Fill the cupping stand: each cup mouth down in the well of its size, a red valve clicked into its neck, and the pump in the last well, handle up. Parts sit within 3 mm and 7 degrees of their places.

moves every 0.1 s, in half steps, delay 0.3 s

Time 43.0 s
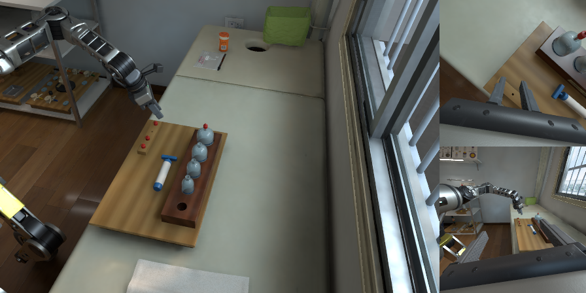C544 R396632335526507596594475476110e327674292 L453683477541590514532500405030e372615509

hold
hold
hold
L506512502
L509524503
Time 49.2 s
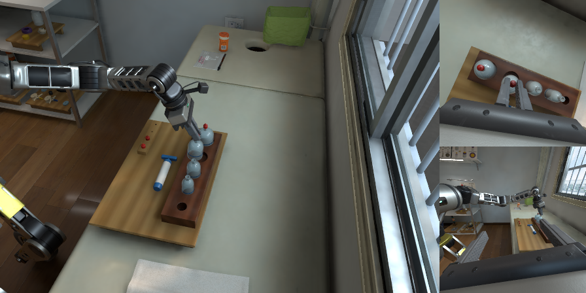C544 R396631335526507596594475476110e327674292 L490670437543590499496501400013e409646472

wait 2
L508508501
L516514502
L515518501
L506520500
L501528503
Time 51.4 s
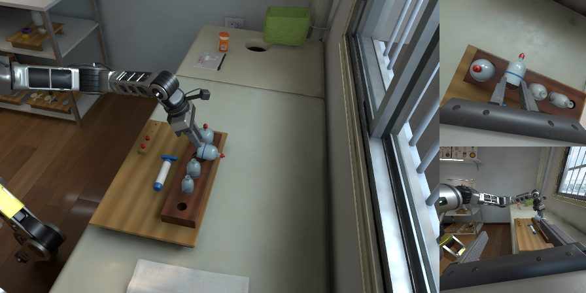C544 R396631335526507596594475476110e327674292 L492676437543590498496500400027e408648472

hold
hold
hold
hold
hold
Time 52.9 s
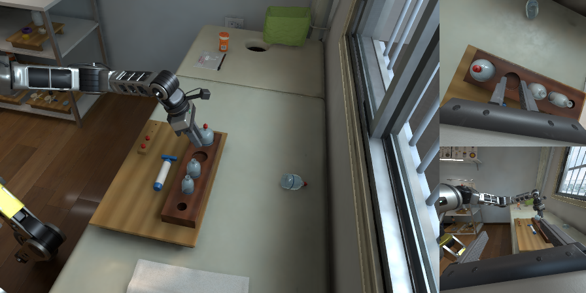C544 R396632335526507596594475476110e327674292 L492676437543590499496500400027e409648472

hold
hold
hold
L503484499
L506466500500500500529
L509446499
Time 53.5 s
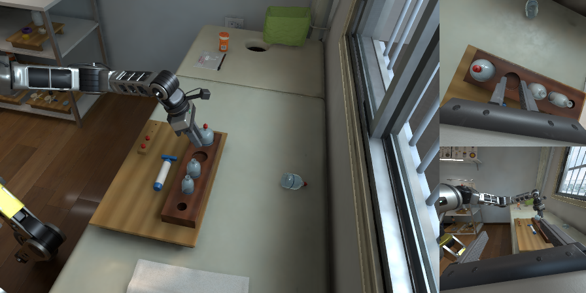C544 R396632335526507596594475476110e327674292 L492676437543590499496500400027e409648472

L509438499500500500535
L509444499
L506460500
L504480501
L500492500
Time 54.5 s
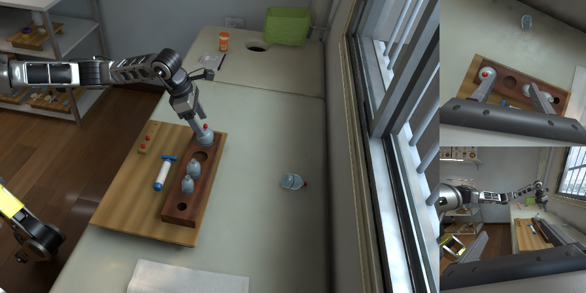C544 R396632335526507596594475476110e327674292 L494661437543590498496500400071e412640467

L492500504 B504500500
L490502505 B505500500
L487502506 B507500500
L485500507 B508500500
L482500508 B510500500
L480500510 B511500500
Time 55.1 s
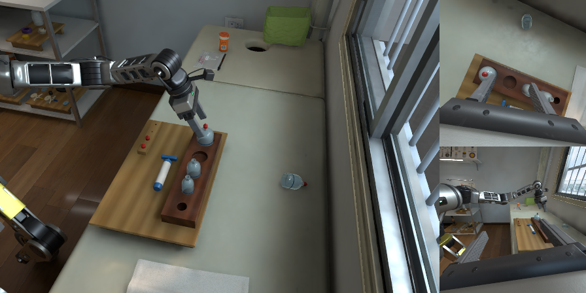C544 R397631334526507596594475476110e329674291 L494661437543590499496500400071e413641469

L479500511 B512500500
L477502511 B513500500
L474498512 B515500500
L473500511 B516500500
L472500513 B516500500
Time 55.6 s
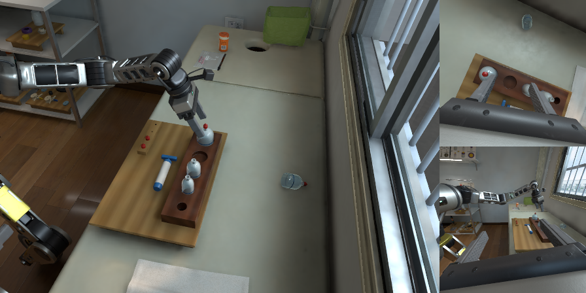C544 R403632331526507596594475476110e334674289 L494661437543590498496500400071e415642472

L469500514 B516500500
L469500514 B516500500
L470502513e483506524 B517500500
L471500515 B517500499
L471500515 B517500499
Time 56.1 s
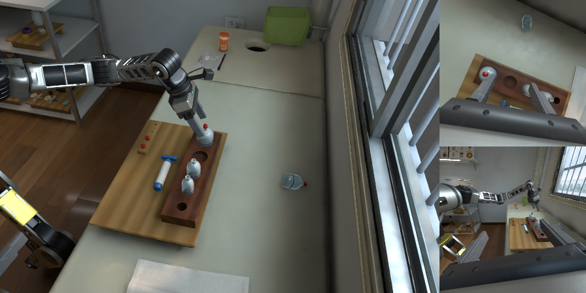C544 R411632328526507596594475476110e342674285 L494661437543590498496500400071e418643476

L469500514 B516500500
L469500514 B516500500
L472500513 B516500500
L474500512 B515500500
L474502512 B514500500
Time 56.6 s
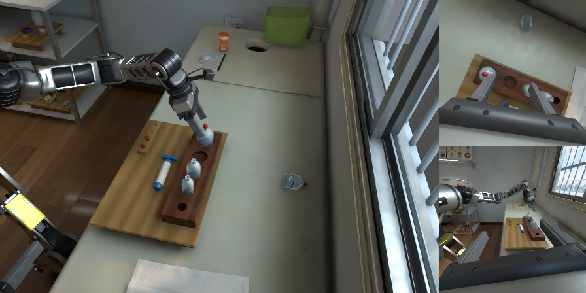C544 R419632324526507596594475476110e350674281 L494661437543590498496500400071e421643480

L477500511 B513500500
L480500510 B512500500
L482500508 B510500500
L482500508 B509500500
L485500507 B508500500
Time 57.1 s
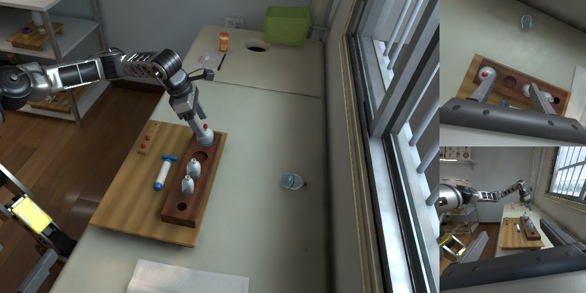C544 R425632321526507596594475476110e357674278 L494661436543590498496500400071e423640482

L488500504 B507500500
L492498504 B505500500
L494500504 B503500500
B502500500
L495500507 B501500499
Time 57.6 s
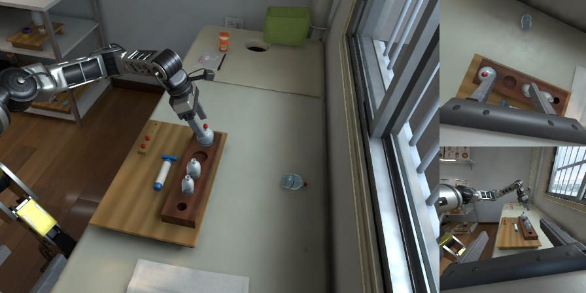C544 R429632319526507596594475476110e361674277 L494660436543590498496500400071e423638484

R499500497 L495500507500498500500 B501500497
R497500497 B501500495
R498500495500502500500
R498500499 L499500504 B500500498
R501500503500500500500 L495500509 B500500498
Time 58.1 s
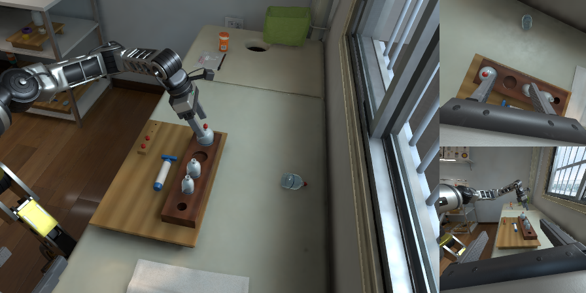C544 R429632318527507596594475475110e360674276 L494661436543590498496500400071e423637484

L494500511500498500500 B501500497
R501500498 L495500509 B502500495
R497500497 L494500511 B502500494
R497500497500502500500 L493500512500498500500 B501500492
R497500497 L493500514 B501500491
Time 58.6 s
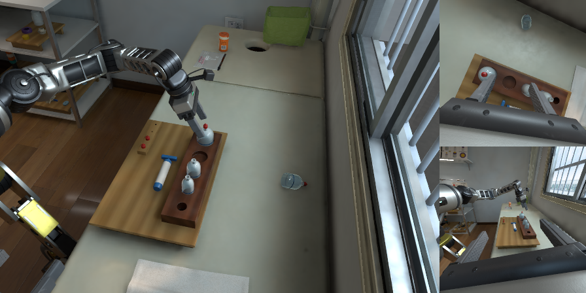C544 R429632317528507596593475474110e359675276 L495661436543590498496500400071e423635485

R498500495 L489500517500496500500 B502500489
R498500495 L488498521500496500500 B503500488
R497500497500502500500 L487500523500496500500 B503500487
R497500497 L486500527500496500500 B503500486
R497500497 L485500531500496500500 B503500485
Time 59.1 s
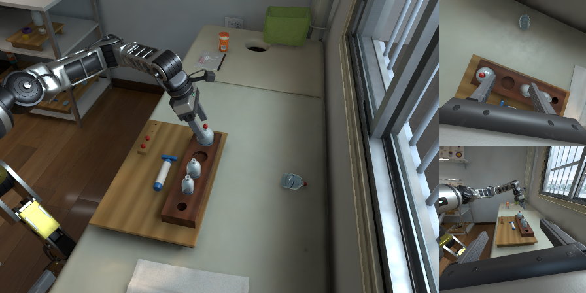C544 R426632312533507594592475470110e355675274 L495661435543590498495500400071e422629485

L484500533500494500500 B504500484
R498500499 L483500534500494500500 B504500484
R498500499 L481500536500494500500 B504500483
R496500499500502500500 L480500537500494500500 B504500483
L479500539500494500500 B504500482
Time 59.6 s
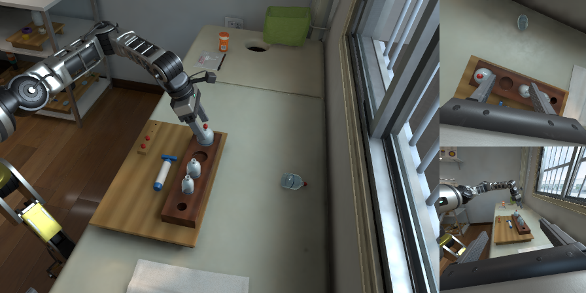C544 R423632306539507592590475464110e350675273 L496661433543590498494500400071e421617485

R501500498 L479500539500494500500 B504500482
L479498541500492500500 B503500482
L481498542499492502500 B503500482
R498500499 L481500542499492502500 B504500482
R500500500 L481500540500494500500 B504500483
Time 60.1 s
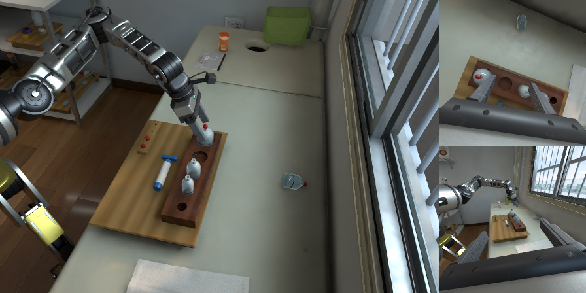C544 R420632299546507589587475457110e344675271 L496661433543590497494500400071e418606482

L479500539500494500500 B504500483
L479500541500492500500 B503500484
R502500501 L482500538502492501500 B503500485
L483500536502494501500 B503500486
R503500503500498500500 L483500534500494500500 B503500486
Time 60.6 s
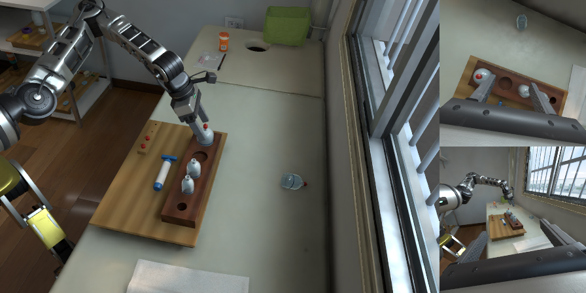C544 R416632294551507586584475452110e339675271 L496661433543590497494500400071e416600478

L484500533500494500500 B503500487
R503500503 L485500531500494500500 B503500489
L487500529500496500500 B502500490
R503500503500498500500 L488500528500496500500 B502499492
R503498503 L489500524500496500500 B501499493
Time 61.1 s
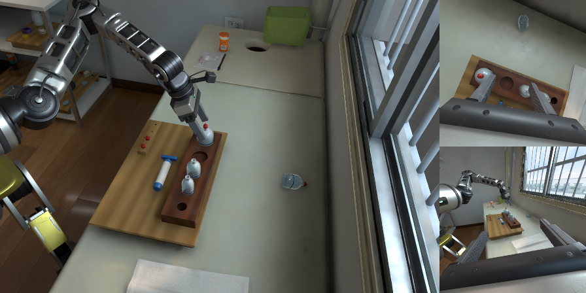C544 R414632290555507584582475448110e335675270 L495661434543590498495500400071e413597475

R506500502 L491500518500496500500 B501500495
R505500504 L493500514 B501501496
R507500505500498500500 L495500513500498500500 B501500497
L497500509
R502500501 L497500508500498500500
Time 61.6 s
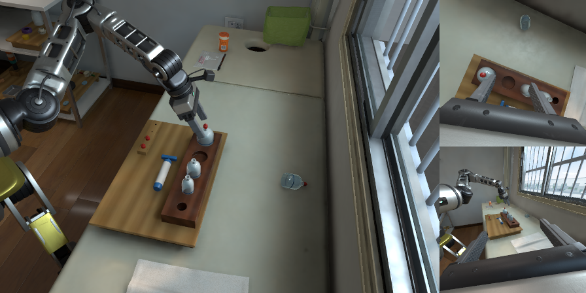C544 R413632289556507583581475447110e334675270 L495661436543590498496500400071e411596474

R503500503 L497500508
L499500504
hold
hold
R500500500 L500500500
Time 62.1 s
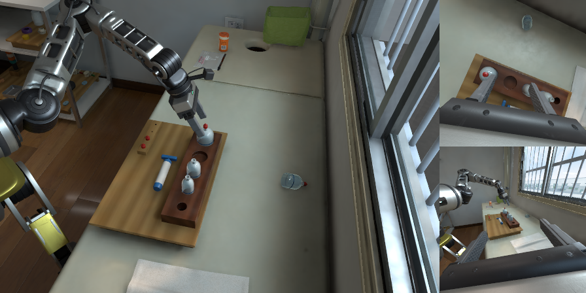C544 R414632289555507583582475448110e335674270 L494661437543590498496500400071e409596474

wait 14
L503500499
L520500497
L541500493501498498500
L569502487500498494500
L591502484501498492500
L605502480501496492500
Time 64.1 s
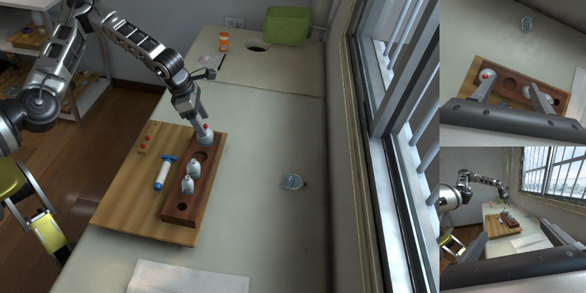C544 R414632289555507583582475448110e335674270 L498660437543590499497500400071e414597473

L609502480499494491500
L611504481500496489500
L611508482500496487500
L608520484500494487500
L605532485500494487500
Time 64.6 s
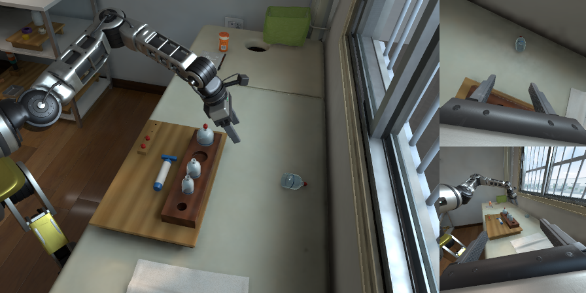C544 R414632289555507583582475448110e335674270 L525661432550587500500500400071e436607468

L600546487500496487500
L591560490502496488500
L580572491502494488500
L570580494502494488500
L556580497502496490500
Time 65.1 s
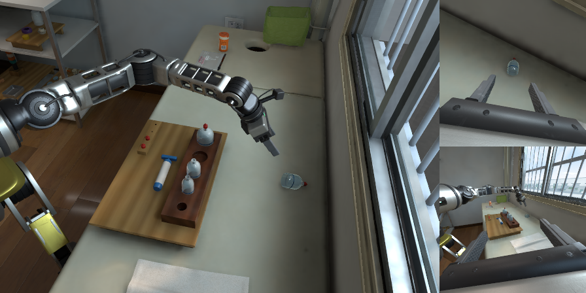C544 R414632289555507583582475448110e335674270 L552671428558582502505500400071e454632456

L542576500501498492500
L529558502501498492500
L517538500
L508522501
L506512502
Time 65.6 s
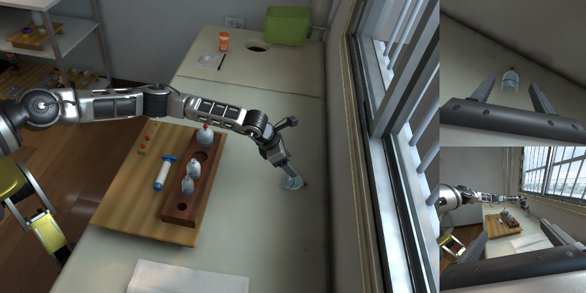C544 R414632289555507583582475448110e335674270 L565691427563577505508500400071e461646443

hold
hold
hold
hold
L504512499
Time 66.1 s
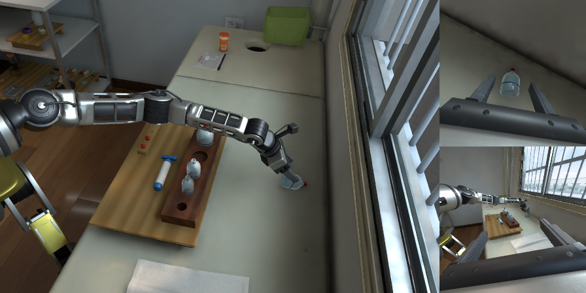C544 R414632289555507583582475448110e335674270 L566695427564577505508500400071e461648441

L508528501500498500497
L513544500500496500500
L517552500
L515548499
L513538500
L509528503
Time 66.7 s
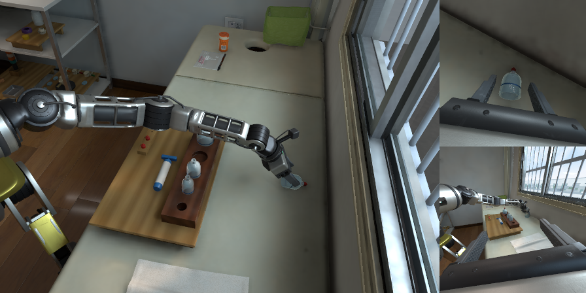C544 R414632289555507583582475448110e335674270 L569703428564577506510500401068e463651434

L506522500
L504512499
hold
hold
L499500502500498500472
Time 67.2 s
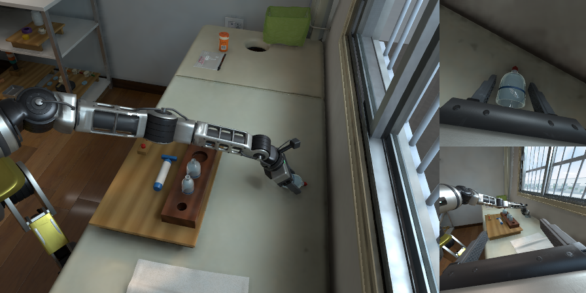C544 R414632289555507583582475448110e335674270 L571710428564577506510500401068e466652425

hold
L500500500500500500500
L500500500
hold
hold
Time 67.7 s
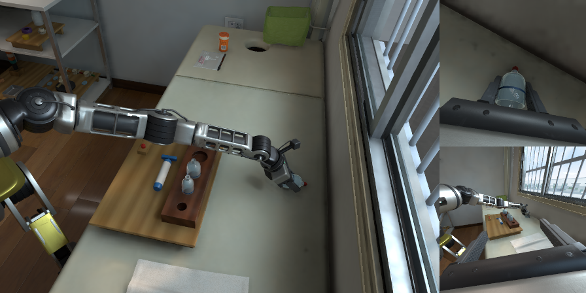C544 R414632289555507583582475448110e335674270 L571710428564577507511500401048e466652424

L497484501500500500490
L494466500
L487440500
L482420496
L476404491
L469396485
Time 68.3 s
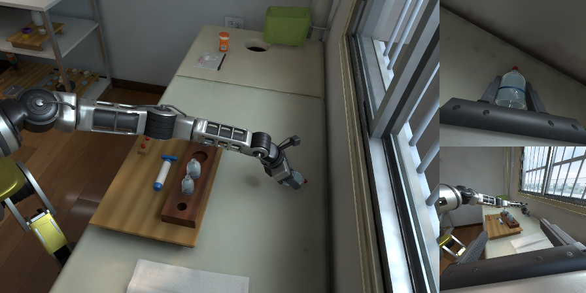C544 R414632289555507583582475448110e335674270 L570703428564577507511500401048e464651432

L460398475500496500500
L454406462500490500500
L446420449500484500500
L440434438499480502500
L435450428499478502500
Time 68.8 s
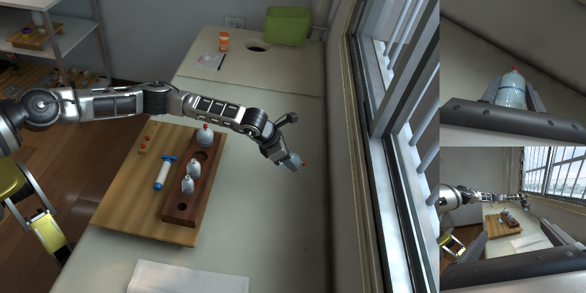C544 R414632289555507583582475448110e335675270 L561678422564576509514500401048e460641446

L432466418500476500500
L431476415500474500500
L429480415499472502500
L429484415499472502500e526508439
L428488412500472500500e528494436
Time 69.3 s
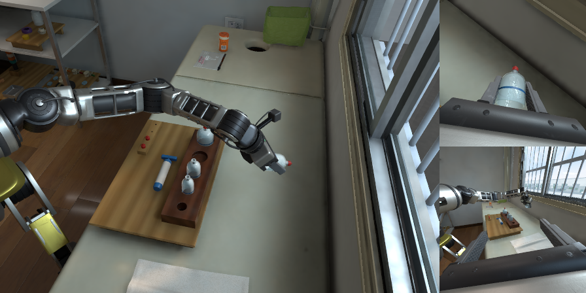C544 R414632289555507583582475448110e335674270 L543665403561576522534500406048e462642442

L427490414500472500500e527486431
L429492415499472502500e525476430
L438496424499476502500e521456442
L448498439500482500500e517438453
L453498447500484500500e513430458
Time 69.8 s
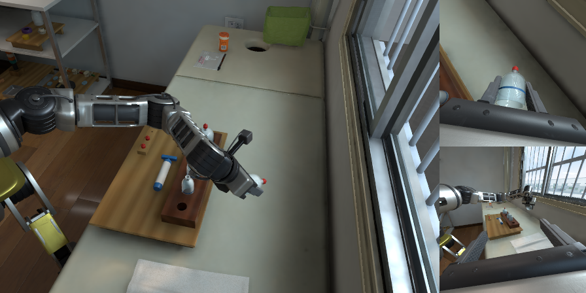C544 R414632289555507583582475448110e335675270 L524662381553577536556500417048e469640425

Re502502501 L448500439497480501500e510428444
L435500426497476501500e504424418
L427498418500474500500e497430403
L426498416500476500500e488444402
L428500417499478502500e481458404
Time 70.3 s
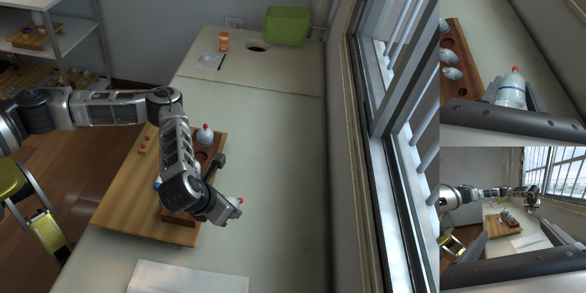C544 R414632289555507583582475448110e335675270 L510662364546577545570500429048e472623410

L431502420500480500500e475468404
L443500435500484500500e475478421
L458500453500490500500e479486446
L477500475499494502500e487494470
L491500488
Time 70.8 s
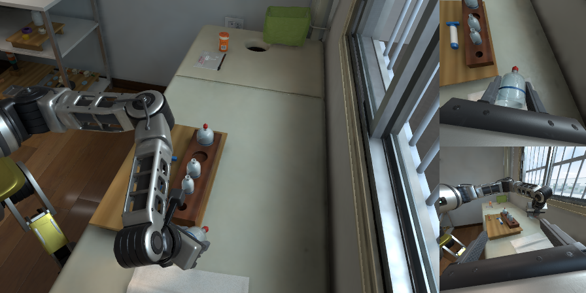C544 R414632289555507583582475448110e335674270 L490662342536576554583500445048e467612385

hold
hold
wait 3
L502502501
hold
hold
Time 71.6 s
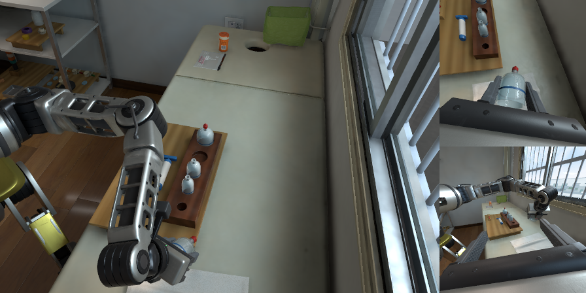C544 R414632289555507583582475448110e335675270 L488662339534577554584500446048e465611381

hold
B498500501
B491500507
L500498500 B478500518
B464499529
R499498504 B452498538
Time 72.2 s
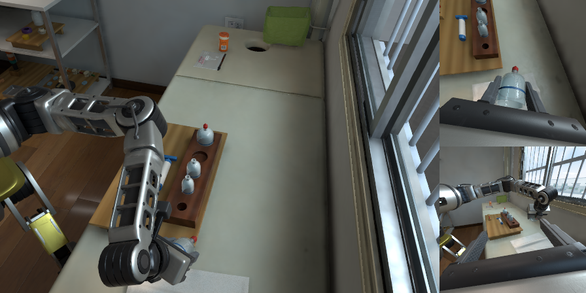C544 R414632290555507583582475448110e335675271 L488663341534577555585500447048e464611383

L499498502 B443498545
B438497549
B437497550
R500500500 B441497548
L500500500 B447498544
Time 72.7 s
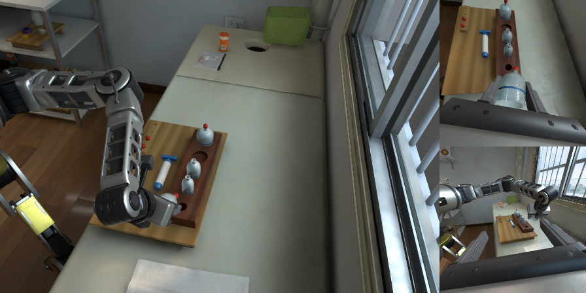C544 R405632317542507590589475461110e330675286 L472662378526577559591500459048e442611415

B456498536
B467499527
B481500516
R501502496 L501502496
hold
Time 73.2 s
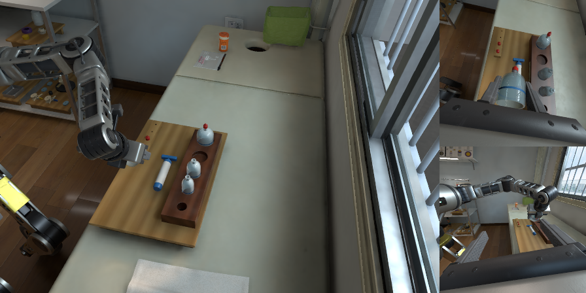C544 R392631342528507596593475474110e323675301 L449662412517577562596500473048e415611445

hold
hold
hold
hold
L498514489e498498489
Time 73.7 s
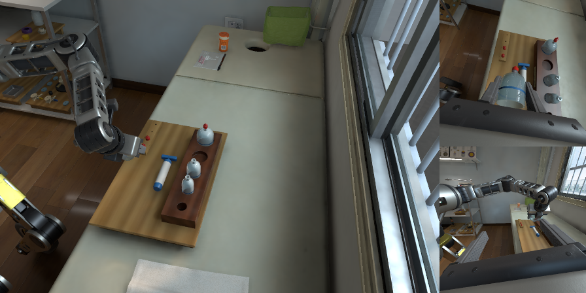C544 R392632344527507596594475475110e323675302 L448662414516577562597500474048e413611446

L494532476500502500500e497496473
L490554462500504500500e495498456
L487572453500506500500e491502443
L487586453500506500500e493522442
L489592460498506499500
L492586474498504499500
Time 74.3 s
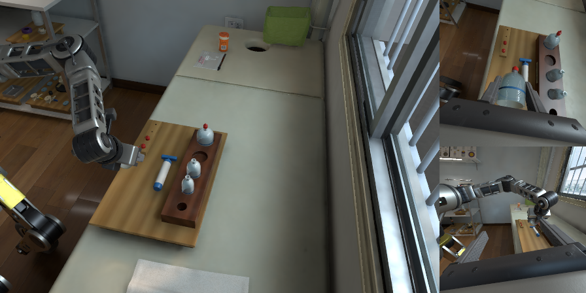C544 R392632344527507596594475475110e323675302 L446671408517576562596500473048e412611438

L497570484
L498548493
L499530497
L500520500
L500516500
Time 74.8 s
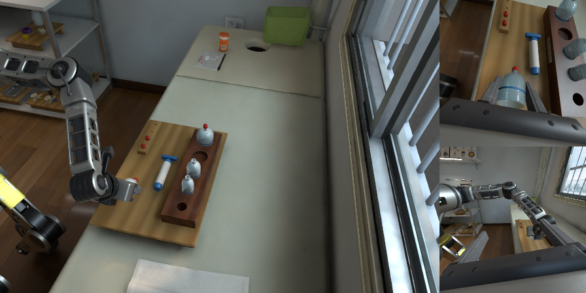C544 R392632344527507596594475475110e323675302 L444692401520576561595500469048e411622429

L500510500
L500504500500500500519
L500500500
hold
hold
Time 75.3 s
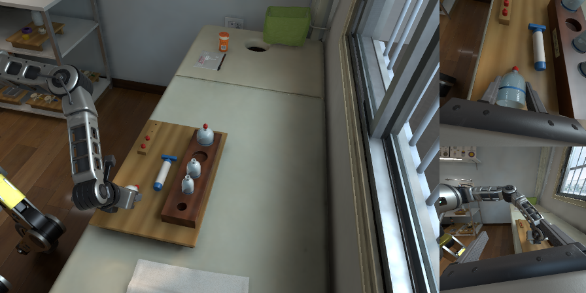C544 R392632344527507596594475475110e323675302 L444696400520577561595500469048e411624428

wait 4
L501500498
hold
hold
hold
L501500498490500505500
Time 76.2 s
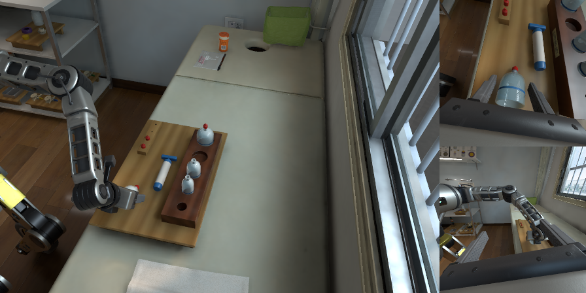C544 R392632344527507596594475475110e323675302 L444696400520577561595500469067e411624428

L499500497478500507500
L500502500471500509500
L499502497469500510500
L499502497469500510500
L499502497469500510500
L499504496466500511500
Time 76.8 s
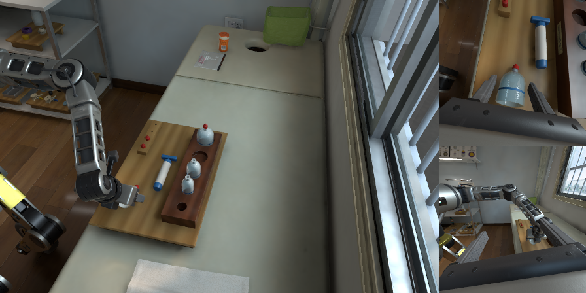C544 R392632344527507596594475475110e323675302 L444697400515586548595500469067e413622438

L499502496466500513500
L499502497464500512500
L499500497464500511500
L499500497464500511500
L498502495464500512500
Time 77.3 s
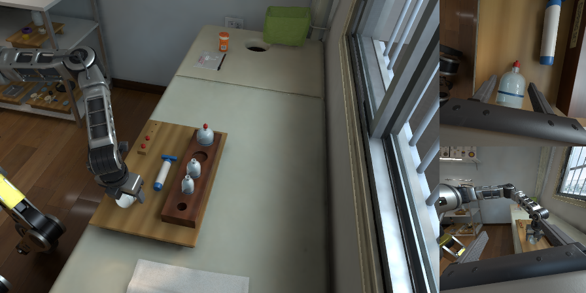C544 R392632344527507596594475475110e323675302 L444697399506598520595501469067e415622454

L499502496464500512500
L499500496464500512500
L499498497464500512500
L499500497464500512500
L499500496464500512500
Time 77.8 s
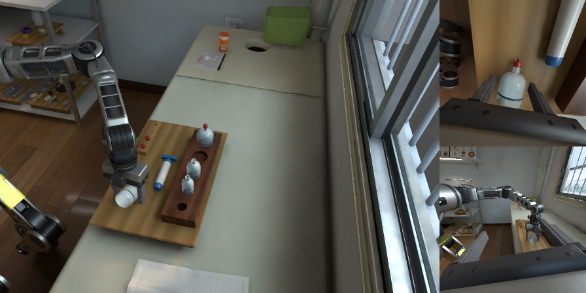C544 R392632344527507596594475475110e323675302 L444697398496599487595500469067e413627469

L499500496464500512500
L499498497464500511500
L499498497467500509500
L499498497469500510500
L499498497471500511500
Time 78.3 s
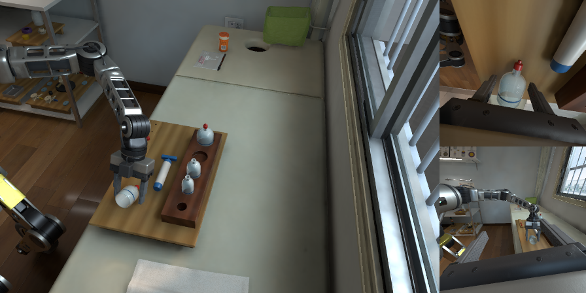C544 R392632344527507596594475475110e323675302 L443697397485588455595500469067e409634479

L501498498471500509500
L501498498474500508500
L500500500483500505500
hold
hold
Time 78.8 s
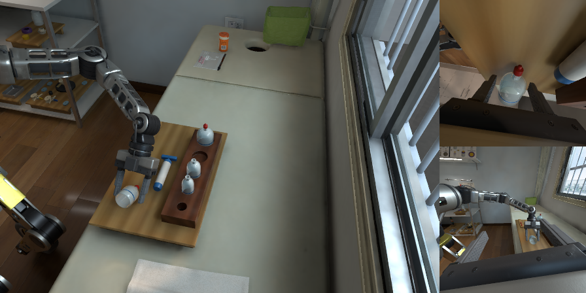C544 R392632344527507596594475475110e323675302 L443697396478571433595500469067e406641484

hold
L500500500500500500473
hold
hold
hold
hold
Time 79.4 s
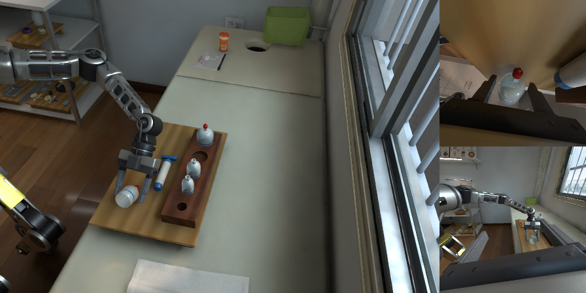C544 R392632344527507596594475475110e323675302 L443696396477567429595499469048e406642484

hold
L498478499500500500490
L500458500503502499500
L504446506506506489500
L507450511511512481500
L512454515516516474500
L515460518517516472500
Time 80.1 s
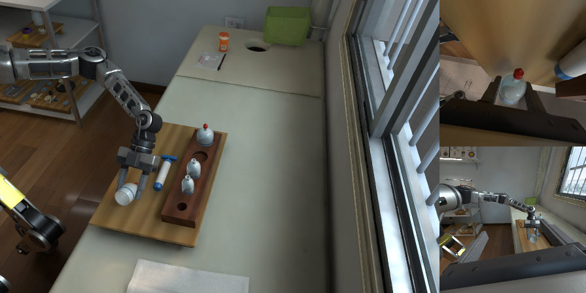C544 R392632344527507596594475475110e323675302 L443691396477568430595499468048e406638485

L517466523517516470500
L520470526518518468500
L522474527517518470500
L523480530517516470500
L525484530517516470500
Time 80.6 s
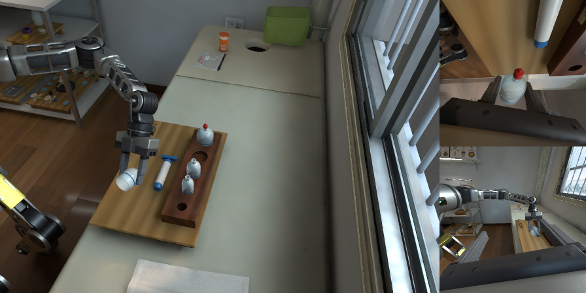C544 R392632344527507596594475475110e323675302 L447680401487582444586481453048e406630486

L527486531518518468500
L527488531518518468500
L526490533517516470500
L526490533517516470500
L527492531517516470500
